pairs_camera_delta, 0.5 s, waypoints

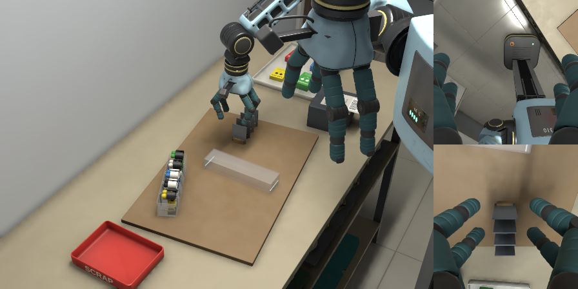R 49 -80 1591, 0 79 62, -92 -25 31, 50, tips 19 -34 131, 19 33 131, -19 33 131, -19 -33 131. L 128 -35 706, 0 79 61, -32 -58 75, 112, tips 19 66 131, 19 -66 131, -19 -66 131, -19 66 131. Base. Camera 1040, 0 -79 -61

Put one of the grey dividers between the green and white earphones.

R: position x=+6 y=+18 z=+28 rotation rx=-0.2 ry=+0.7 rz=+0.4 grip=+2 thumb thumb_x=+0 thumb_y=-1 thumb_z=+0 index index_x=+0 index_y=+2 index_z=+0 middle middle_x=+0 middle_y=+2 middle_z=+0 ring ring_x=+0 ring_y=-2 ring_z=+0 | L: position x=-1 y=+0 z=+0 | base forward=+0 left=+0 turn_left=+0.0
